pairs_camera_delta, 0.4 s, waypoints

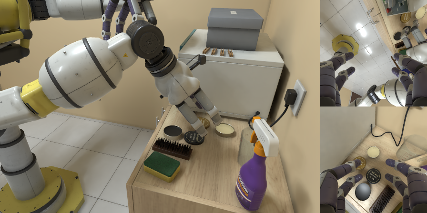R 139 36 749, 53 62 58, 33 48 -82, 84, tips 29 -55 234, 29 54 235, -29 54 235, -29 -54 235. L -122 -231 790, -12 95 27, 68 28 -68, 139, tips 29 83 235, 29 -82 235, -29 -83 234, -29 82 235. Camera 501, 1 -86 -51

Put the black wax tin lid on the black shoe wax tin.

R: position x=+6 y=+48 z=+31 rotation rx=+0.5 ry=+0.2 rz=-0.3 grip=-1 thumb thumb_x=+0 thumb_y=+0 thumb_z=+1 index index_x=+0 index_y=+0 index_z=+0 middle middle_x=+0 middle_y=+0 middle_z=+0 ring ring_x=+0 ring_y=+0 ring_z=+0 | L: position x=+0 y=+0 z=+0 rotation rx=-0.2 ry=+0.1 rz=+0.1 grip=+1 thumb thumb_x=+0 thumb_y=+0 thumb_z=+0 index index_x=+0 index_y=+0 index_z=+0 middle middle_x=+0 middle_y=+0 middle_z=+1 ring ring_x=+0 ring_y=+0 ring_z=+0
